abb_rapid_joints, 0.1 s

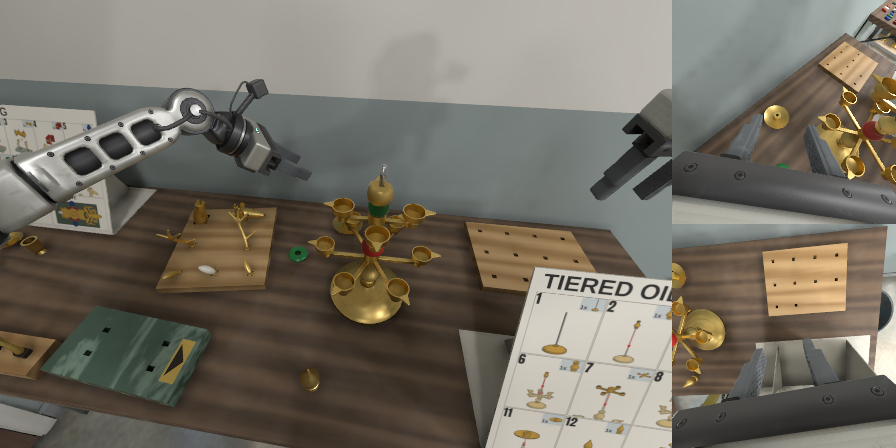R joints 120 65 -107 103 -80 88 29, 453 -319 312, 17 3 -98, 15 -99 0, 48. L joints 66 49 -65 88 -83 51 -29, 577 151 223, 41 -65 -64, -84 -54 0, 54. Torso joints 456. Base. Head 8 45. Camera 121 11 531, 70 10 -71, 14 -99 0
T_ROB_R: MoveAbsJ [119.7,64.6,-106.8,103.0,-80.3,88.4,28.5], vmax, fine, tool0;
T_ROB_R: g_MoveTo 47.8;
T_ROB_L: MoveAbsJ [66.3,48.7,-64.8,87.9,-83.3,50.6,-29.4], vmax, fine, tool0;
T_ROB_L: g_MoveTo 54.0;
Set_torso [455.8];
Set_base [0.0,0.0,0.0];
Set_head [8.0,45.1];

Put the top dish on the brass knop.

T_ROB_L: MoveAbsJ [61.9,41.5,-66.6,79.8,-85.3,45.5,-34.6], vmax, fine, tool0;
